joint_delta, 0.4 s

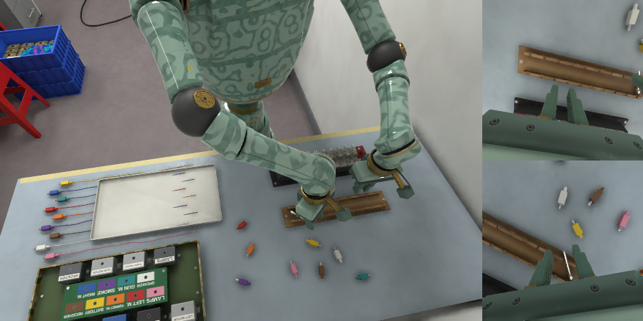R joints 81 9 -112 64 -121 61 -156, 556 -44 60, 23 8 -97, 41 -91 2, 34. L joints 57 13 -57 65 84 -112 -119, 540 117 88, 0 0 -100, -26 -96 0, 17. Torso joints 385. Base. Camera 699 -335 769, -48 23 -84, 43 90 0

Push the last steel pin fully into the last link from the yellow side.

R483498499487492479507482 B500500500
